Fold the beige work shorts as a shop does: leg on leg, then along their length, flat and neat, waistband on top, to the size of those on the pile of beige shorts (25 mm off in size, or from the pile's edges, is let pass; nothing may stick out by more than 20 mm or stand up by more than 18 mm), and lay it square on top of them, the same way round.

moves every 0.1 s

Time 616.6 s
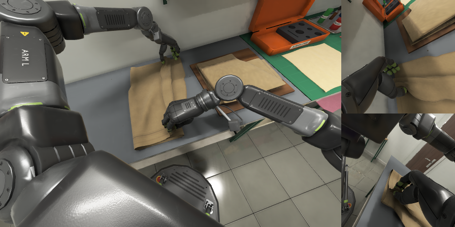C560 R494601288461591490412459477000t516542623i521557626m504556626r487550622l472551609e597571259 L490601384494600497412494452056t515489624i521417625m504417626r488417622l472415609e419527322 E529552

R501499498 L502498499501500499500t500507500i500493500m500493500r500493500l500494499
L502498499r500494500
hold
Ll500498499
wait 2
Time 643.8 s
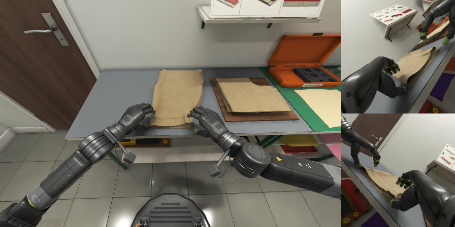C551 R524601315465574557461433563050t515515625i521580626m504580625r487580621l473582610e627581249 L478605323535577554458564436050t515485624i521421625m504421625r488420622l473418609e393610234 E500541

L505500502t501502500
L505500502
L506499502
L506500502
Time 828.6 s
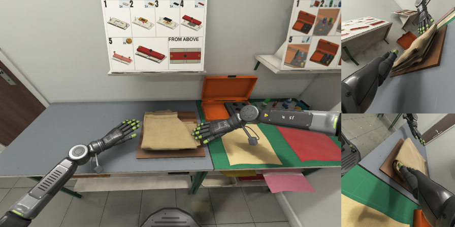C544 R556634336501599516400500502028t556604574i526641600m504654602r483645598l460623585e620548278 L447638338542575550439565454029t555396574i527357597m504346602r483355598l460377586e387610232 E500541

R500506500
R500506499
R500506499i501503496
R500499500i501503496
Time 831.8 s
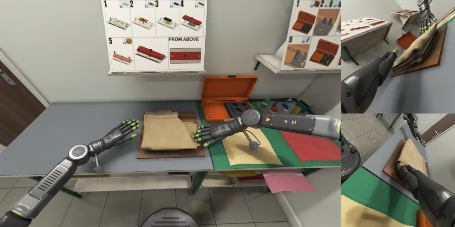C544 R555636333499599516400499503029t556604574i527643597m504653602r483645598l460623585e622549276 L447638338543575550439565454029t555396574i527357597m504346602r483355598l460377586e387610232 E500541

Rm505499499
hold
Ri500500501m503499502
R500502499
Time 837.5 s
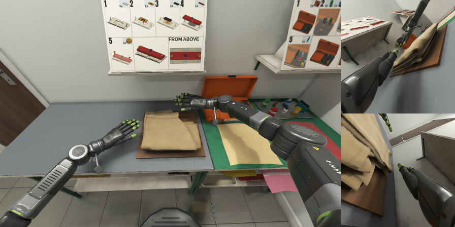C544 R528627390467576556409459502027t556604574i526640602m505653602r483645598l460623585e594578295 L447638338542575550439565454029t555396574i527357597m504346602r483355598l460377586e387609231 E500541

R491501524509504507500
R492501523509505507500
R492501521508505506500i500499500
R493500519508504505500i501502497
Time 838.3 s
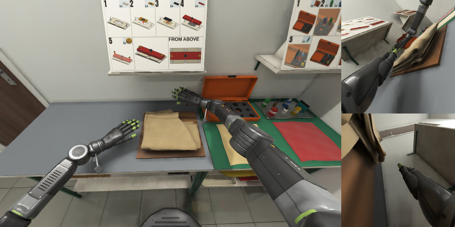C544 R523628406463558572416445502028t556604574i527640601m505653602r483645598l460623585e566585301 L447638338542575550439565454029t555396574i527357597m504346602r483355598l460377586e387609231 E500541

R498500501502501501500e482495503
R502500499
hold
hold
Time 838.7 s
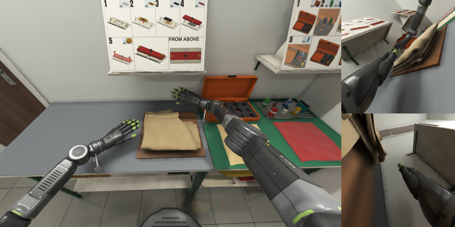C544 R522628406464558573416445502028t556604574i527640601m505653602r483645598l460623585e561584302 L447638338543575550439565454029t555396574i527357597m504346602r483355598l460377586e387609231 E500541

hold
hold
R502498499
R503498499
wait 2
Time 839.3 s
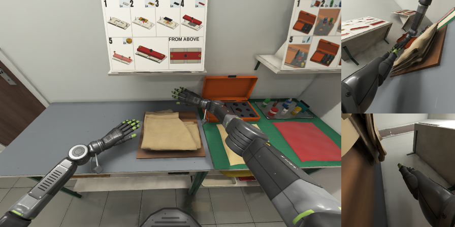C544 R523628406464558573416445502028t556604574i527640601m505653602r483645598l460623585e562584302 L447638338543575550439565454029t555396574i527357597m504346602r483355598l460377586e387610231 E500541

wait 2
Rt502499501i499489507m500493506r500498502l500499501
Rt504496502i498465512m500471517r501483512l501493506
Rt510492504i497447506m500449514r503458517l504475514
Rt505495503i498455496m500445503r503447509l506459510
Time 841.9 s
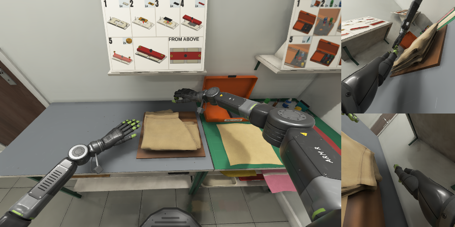C544 R517623393472589536421457543000t564596580i523580605m505584611r487578606l469569592e584569302 L447638338543575550439565454029t555396574i527357597m504346602r483355598l460377586e387610231 E500541

R481499487495516502500
R479499488495516502500
R479499489494516502500
R480499490494516502500
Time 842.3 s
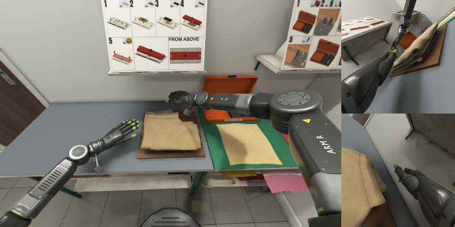C544 R508623388477591535434459563000t564595580i523580605m505584611r487578606l469569592e582555304 L447638338543575550439565454029t555396574i527357597m504346602r483355598l460377586e387610231 E500541

R483500492494516501500
R485501494496516501500
R487501496497516501500
R488503496498516501500
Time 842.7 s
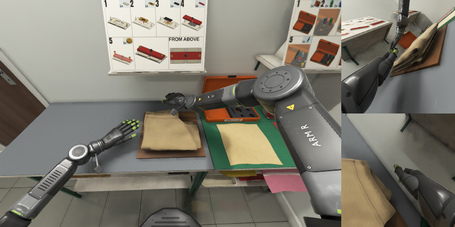C544 R502624386483592534450462578000t564595580i523580605m505584611r487578606l469569592e568541307 L447638338543575550439565454029t555396574i527357597m504346602r483355598l460377586e388610231 E500541

R489504496499515501500e466490502
R489506495500515501500e474498501
R490506496500514501500e478503501
R490507497499513500500e483508501
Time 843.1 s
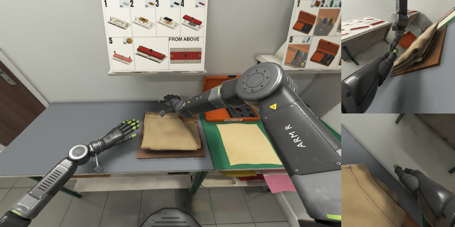C544 R498627385488592536468462587000t564595580i523580605m505584611r487578606l469569592e557539307 L447638338543575550439565454029t555396574i527357597m504346602r483355598l460377586e388610231 E500541

R491507498499512500500e487511501
R491508498500512501500e490515501
R493507498500511501500e491517502
R494507499500509501500e491515501
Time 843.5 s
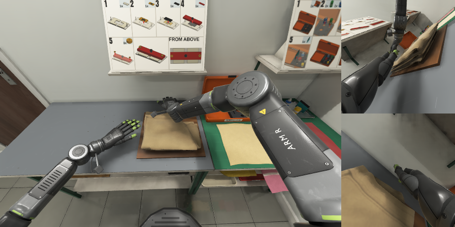C544 R495630385493593537483463591000t564595580i523580605m505584611r487578606l469569592e553545308 L447638338543575550439565454029t555396574i527357597m504346602r483355598l460377586e388609231 E500541

R496505500500507501500e492511500
Re495506500
R500499499
hold
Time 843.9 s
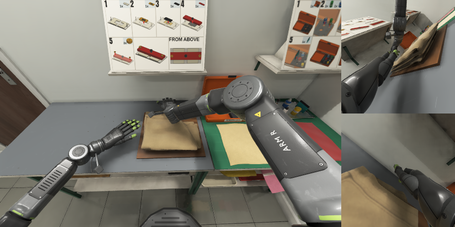C544 R494632385495593537487463592000t564595580i523580605m505584611r487578606l469569592e551548308 L447638338543575550439565454029t555396574i527357597m504346602r483355598l460377586e388610231 E500541

hold
hold
R501500499
R500502499e502508501
R500504499e504511501
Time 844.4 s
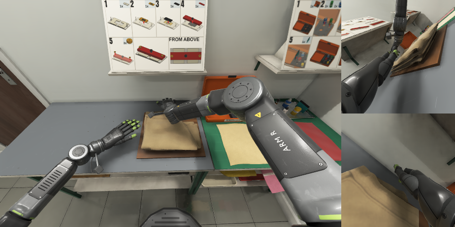C544 R494632385495593537487463592000t564595580i523580605m505584611r487578606l469569592e551549308 L447638338543575550439565454029t555396574i527357597m504346602r483355598l460377586e388610231 E500541

R501504499e504511501
R501504500e503509500
R501505499e504510500
R501505499e504511500
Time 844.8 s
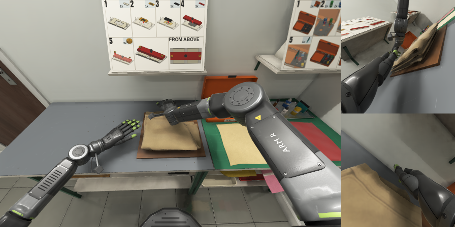C544 R494635385495593537487463592000t564595580i523580605m505584611r487578606l469569592e553552308 L447638338543575550439565454029t555396574i527357597m504346602r483355598l460377586e388609231 E500541

R501505499e503511500
R500504499e502510500
R500505498e502510500
R501505498e502510500
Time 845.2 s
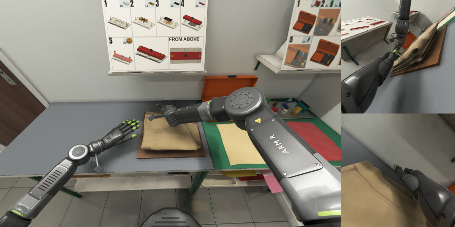C544 R494637384495593537487463592000t564595580i523580605m505584611r487578606l469569592e554556308 L447638338543575550439565454029t555396574i527357597m504346602r483355598l460377586e388609231 E500541

R501504499e502509499
R501505498e502510499
R501505497e503510499
R501504496e503509500
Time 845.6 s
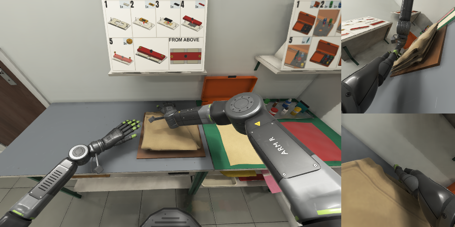C544 R494640384495593537487463592000t564595580i523580605m505584611r487578606l469569592e555560308 L447638338543575550439565454029t555396574i527357597m504346602r483355598l460377586e388610231 E500541

R501504495e503507500
R501502495e504508500
R501501494e505507499
R501501493e506507499
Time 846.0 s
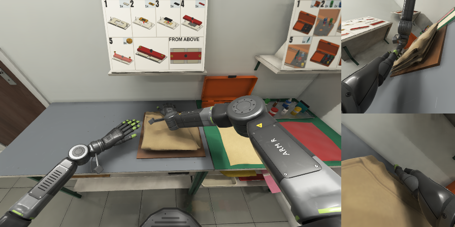C544 R494641382495593537487463592000t564595580i523580605m505584611r487578606l469569592e558563308 L447638338543575550439565454029t555396574i527357597m504346602r483355598l460377586e388610231 E500541

R501500493500500500500e505506499
R501500494e505507499
R501499495e505506499
hold
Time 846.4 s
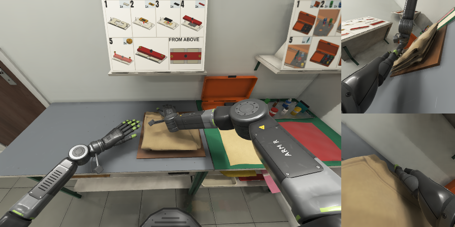C544 R494641380495593537487463592000t564595580i523580605m505584611r487578606l468569592e560565307 L447638338543575550439565454029t555396574i527357597m504346602r483355598l460377586e388610231 E500541

hold
Rl500499499
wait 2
Ri499500500
R501498497e502504500
Rl500498500e504507499
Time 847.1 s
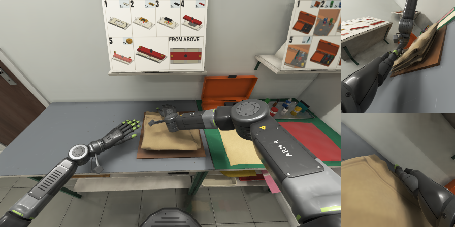C544 R494641380495593537487463592000t564595580i523581605m505584611r487578606l468569591e561566307 L447638338543575550439565454029t555396574i527357597m504346602r483355598l460377586e388609231 E500541

R501499496
R501499495i500500499e503506499
R501499494e503505499
Ri501499499
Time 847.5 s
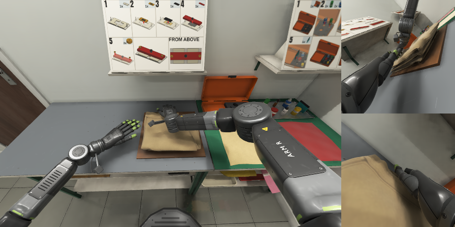C544 R494641379495593537487463592000t564595580i523581604m505584611r487579606l468569591e563568306 L447638338543575550439565454029t555396574i527357597m504346602r483355598l460377586e388610231 E500541

R500500495
Rl499498499
Ri500499500
hold
hold
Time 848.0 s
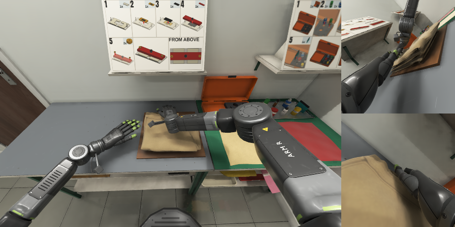C544 R494641378495593537487463592000t564595580i523581604m505584611r487579606l467567590e563568306 L447638338543575550439565454029t555396574i527357597m504346602r483355598l460377586e388610231 E500541

Ri500499501
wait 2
Ri500499500r501499499l501500501
hold
Rl501501501
hold
Ri500498500
R500499501r499498500
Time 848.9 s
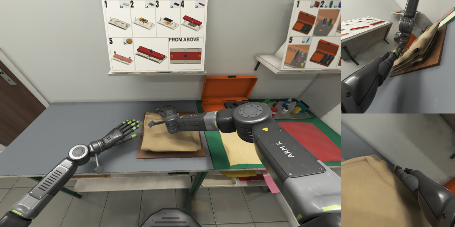C544 R494641378495593537487463592000t564595580i523580605m505584611r487579605l468568591e563568307 L447638338543575550439565454029t555396574i527357597m504346602r483355598l460377586e388610231 E500541

R500499504i500498499l500501501
R500499506
R501497508i500501500l500501500
R501496508r500501500l500500499
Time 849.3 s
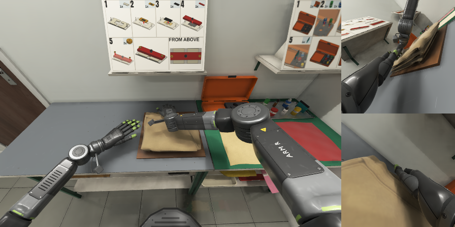C544 R494641381495593537487463592000t564595580i523579605m505584611r486577606l468569592e562569306 L447638338543575550439565454029t555396574i527357597m504346602r483355598l460377586e388610231 E500541

R501495508501501500500
R501494506
R502492505
R502490503
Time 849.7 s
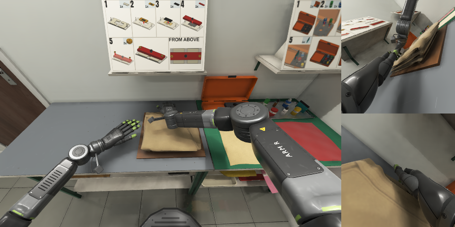C544 R494639383495593537488462592000t564595580i523580605m505584611r486578605l468569591e561568307 L447638338543575550439565454029t555396574i527357597m504346602r483355598l460377586e388610231 E500541

R502489503
R501488502
R501487502e501490502
R501487501e501489502
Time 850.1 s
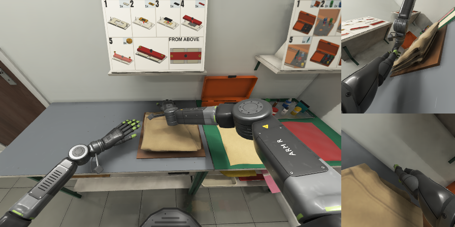C544 R494634384495593538488462592000t564595580i523580605m505584611r486578605l468569591e561565307 L447638338543575550439565454029t555396574i527357597m504346602r483355598l460377586e388609231 E500541

R501488500
R501492499
R501495499
hold
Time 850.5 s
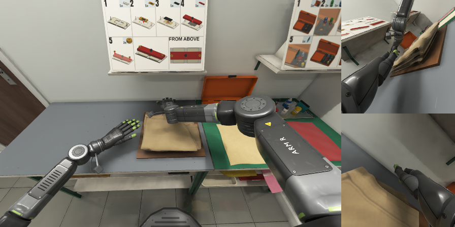C544 R494631384495593538488462592000t564595580i523580605m505584611r486578605l468569591e562562307 L447638338543575550439565454029t555396574i527357597m504346602r483355598l460377586e387609231 E500541

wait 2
Ri500501500
Rt499501499i500510505m500504503r500501501
Rt497504497i501530509m500523509r500512507l499504503
Rt493507496i502549500m500546506r498536508l497519508
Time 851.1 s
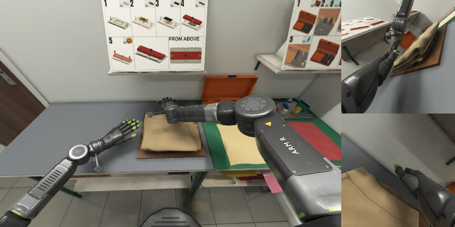C544 R494631384495593538488462592000t563598578i524601614m505599619r486586611l468571593e562562307 L447638338543575550439565454029t555396574i527357597m504346602r483355598l460377586e388609231 E500541

Rt495505497i503547490m499554494r497555497l495536506
Rt494504498i502529486m500541486r497545490l494543494
Rt496502499i501512491m500522486r498529485l495531489
Ri501506494m500510490r499512490
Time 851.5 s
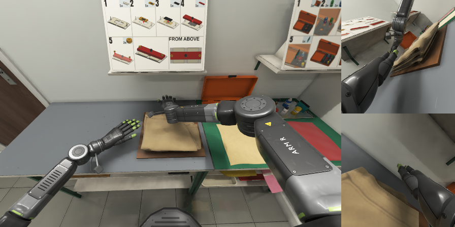C544 R494631384495593538488462592027t556603575i526641600m505650606r483641602l461618590e562562307 L447638338543575550439565454029t555396574i527357597m504346602r483355598l460377586e388609231 E500541

Rr499507494l499505496
R503499498500499500500l499504496
R509497495499497500500m500501499r500501499
R516494491499494500500t500501499
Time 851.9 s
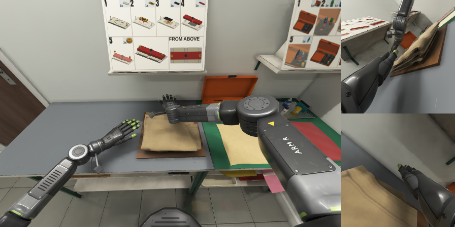C544 R496631383494593537485463592030t555603575i527643597m505653602r482645598l460622585e564562307 L447638338543575550439565454029t555396574i527357597m504346602r483355598l460377586e388609231 E500541

R521492488499492500500
R524493486499490500500
R526492485499489500500e535486493
R527492484499489500500t501500500e536484491
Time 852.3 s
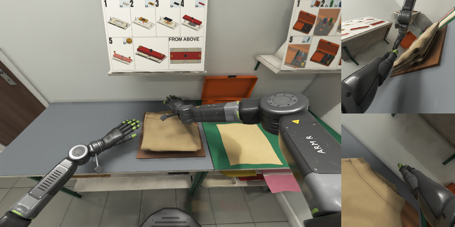C544 R505628378490593535472464589029t555604574i527643597m505653602r482645597l460623585e577558306 L447638338543575550439565454029t555396574i527357597m504346602r483355598l460377586e387610231 E500541

R528491483498488500500
R529492483498487499500
R530491483498487499500
R530492482498486500500t498501500
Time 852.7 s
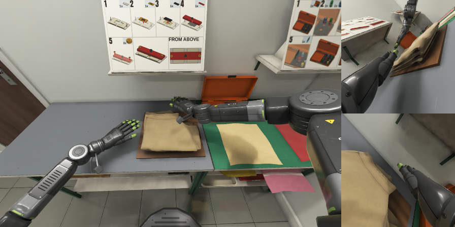C544 R516625371485594531457466583030t557604574i527643597m505653602r482645597l460623585e592552301 L447638338543575550439565454029t555396574i527357597m504346602r483355598l460377586e387610231 E500541

R530492482498485500500
R530494483498485500500
R529495483498485499500t500499500 L501498500499500501500
R529497483498485499500t501499500 L502498501
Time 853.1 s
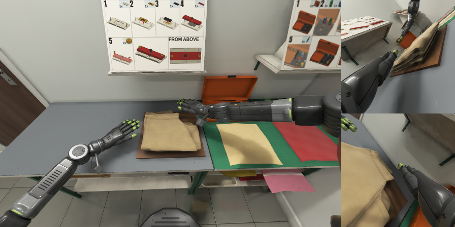C544 R527623364480595525439468573029t555604574i527643597m505653602r482645597l460623585e603546294 L447638338542576550439564454029t555396574i527357597m504346602r483355598l460377586e387609232 E500541

R528497484498485497500t501500500 L503497502498499501500
R528498485498485496500 L504497502498499501500
R527498485499485495500 L504496502497499502500
R527499485499485495500t499500500 L503496503497499502500
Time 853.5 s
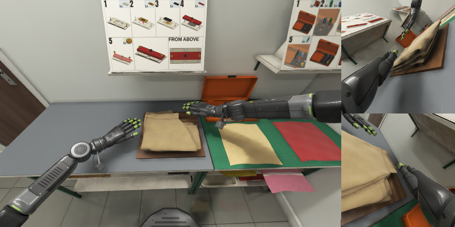C544 R538623358481596519424473559029t556604574i527643597m505653602r482645597l460623585e608538289 L448637339540579547438561451029t555396574i527357597m504346602r483355598l460377586e385606234 E500541

R525499486499485495500 L504496503497499502500
R525499486499485495500e503488494 L504496503497499502500
R523499487499485495500e505494494 L504496503497499502500
R521499487498486495500e506498494 L504496503497499502500
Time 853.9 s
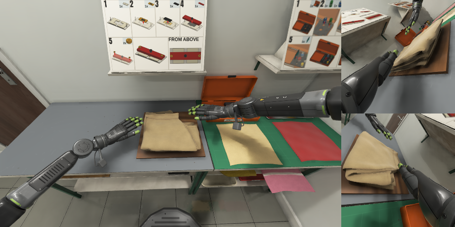C544 R548623353484598515412479542029t555604574i527643597m505653602r482645597l460623585e609534287 L449636341537582544437557447029t555396574i527357597m504346602r483355598l460377586e382602239 E500541

R518498487498486496500e506499494 L505496503497499502500
R515499487499486496500e506502495 L504497503497499502500
R512498488500487496500e505502496 L504496504497499502500
R509500488499488496500e504503498 L504496503496499502500e496490512
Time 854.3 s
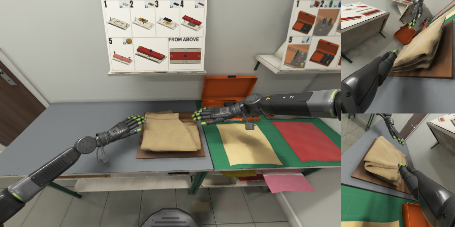C544 R554623348487599511404485525029t555604574i527643597m505653602r482645597l460623585e612534284 L451635342534585541436553444029t555396574i527357597m504346602r483355598l460377586e380599243 E500541

R506503489499488496500e503506499 L504496503497499502500e497491511
R505506489499489496500e503510499 L503496503497498502500
R504509489500490496500e503511501 L503497502
R503511489500491497500e502510501 L503497502498499501500
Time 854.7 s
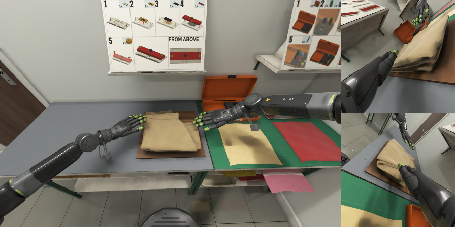C544 R556626344491599508401490510029t555604574i527643597m505653602r482645597l460623585e614537284 L452634343532587538437549440029t555396574i527357597m504346602r483355598l460377586e380596246 E500541

R502510490500492497500e501510502 L503497502498499501500
R501508492499493498500e500509502 L502497501498499501500
L501498500
R500500498500498500500
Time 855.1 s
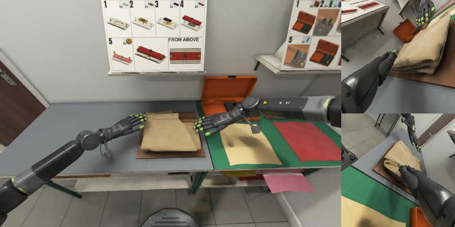C544 R557629341492599507400492502029t555604574i527643597m505653602r482645597l460623585e614541284 L453634344530588537437547439029t555396574i527357597m504346602r483355598l460377586e380597248 E500541

R500500499
hold
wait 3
R499499498 L501499498
hold
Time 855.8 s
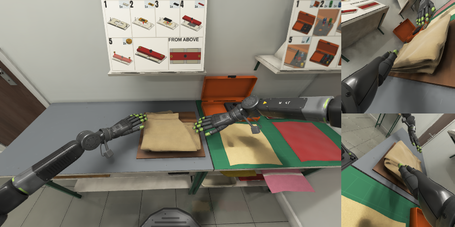C544 R556630341492599507400492502029t555604574i527643597m505653602r482645597l460623585e614541284 L453634344530588537437547439029t555396574i527357597m504346602r483355598l460377586e380597248 E500541

hold
hold
L506499501499500501500
L512499503
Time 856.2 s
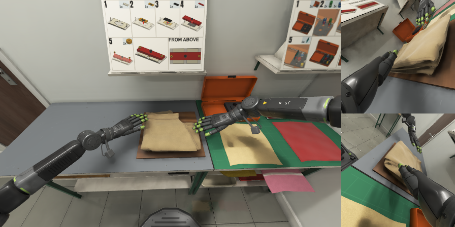C544 R556630341492599507400492502029t555604574i527643597m505653602r482645597l460623585e614541284 L454634344530589536436546438029t555396574i527357597m504346602r483355598l460377586e381597248 E500541

L518499504498499501500
L520499505498498501500
L524499506498497501500
L525499506498497501500
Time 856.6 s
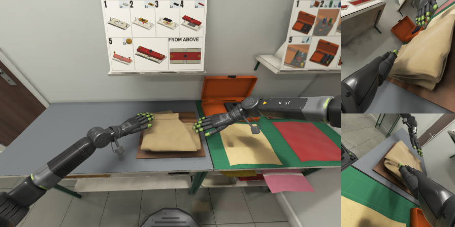C544 R556630341492599507400492502029t555604574i527643597m505653602r482645597l460623585e614541284 L463634347528590534438544435029t555396574i527357597m504346602r483355598l460377586e387602252 E500541

L526499506497498501500
L527499507497498502500
L528500507497497502500
L528500507498497501500
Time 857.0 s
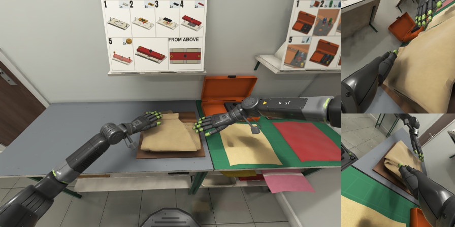C544 R556630341492599507400492502029t555604574i527643597m505653602r482645597l460623585e614541284 L474635350525592531439539431029t555396574i527357597m504346602r483355598l460377586e396609258 E500541

L527499507498497501500
L525499506497498501500
R500500499 L524499506497498501500
R500502499e502506499 L522499506498498501500
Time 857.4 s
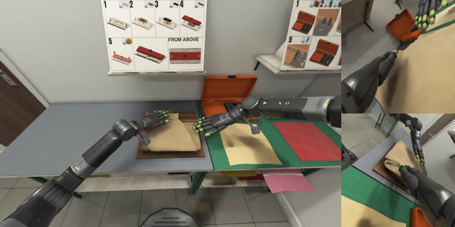C544 R556630341492599507400492501029t555604574i527643597m505653602r482645597l460623585e614541284 L484635353522593528441536428029t555396574i527357597m504346602r483355598l460377586e406613264 E500541

R500504500e502507499 L519500505499498501500
R500505500e502508499 L515500503499499501500
R500505500501500499500e502508499 L509503501
R500506498e502508499 L503507500
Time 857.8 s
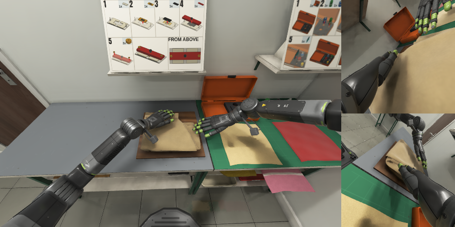C544 R556632341493599507400493501029t555604574i527643597m505653602r482645597l460623585e614544284 L489636354521594527441534426029t555396574i527357597m504346602r483355598l460377586e412614267 E500541

R500506499e502509499 L499511499
R500506499e501508500 L499512499
R499504499500501500500e501507500 L500511499
R499503499e501507500 L500509499
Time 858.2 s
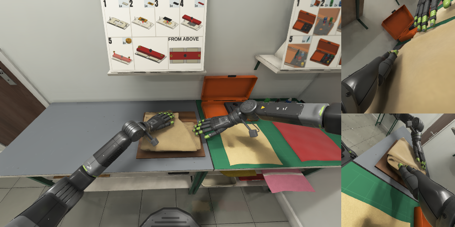C544 R557635341493600507400493502029t555604574i527643597m505653602r482645597l460623585e615547283 L489641354521594527441534426029t555396574i527357597m504346602r483355598l460377586e413615266 E500541

Re502505498 L499505499
R500500499
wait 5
L499499500
L498499500
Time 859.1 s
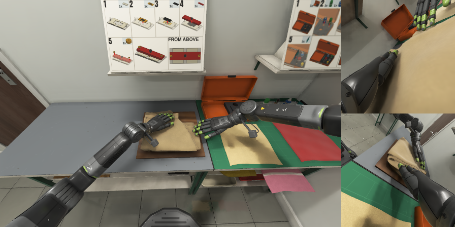C544 R557635341493599507400493502029t555604574i527643597m505653602r482645597l460623585e615548283 L489642354521594527441534427029t555396574i527357597m504346602r483355598l460377586e413616266 E500541

hold
hold
hold
L500500499
L500501499
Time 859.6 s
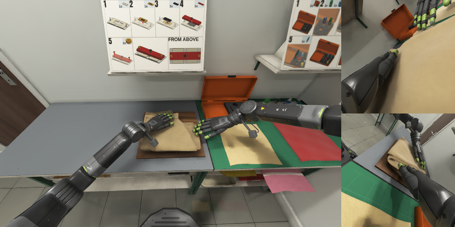C544 R557635341493599507400493502029t555604574i527643597m505653602r482645597l460623585e615548283 L489642354521594527441534427029t555396574i527357597m504346602r483355598l460377586e413616266 E500541

L500503499
L499504499
L499504499
L499504499
